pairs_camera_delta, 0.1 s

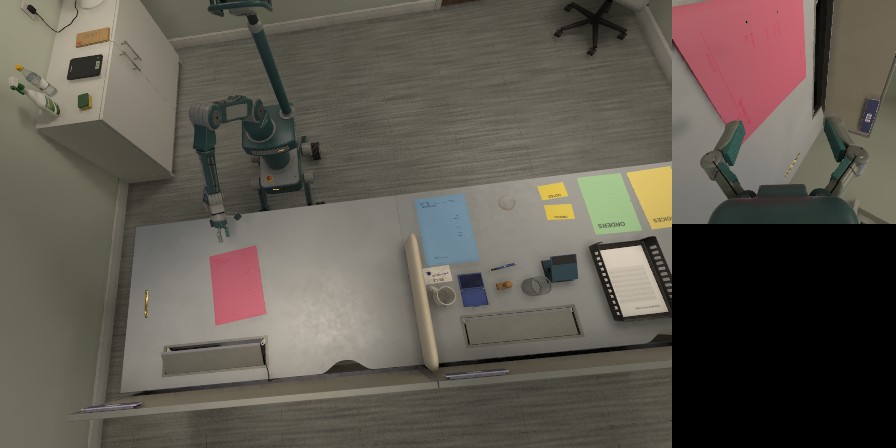R -519 72 1485, 15 95 27, -7 28 -96, 70. Base. Camera 2302, -9 -29 -95

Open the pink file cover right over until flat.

position x=+7 y=+3 z=+7 rotation rx=-0.9 ry=+12.1 rz=+0.9 | base forward=+0 left=+0 turn_left=+0.0
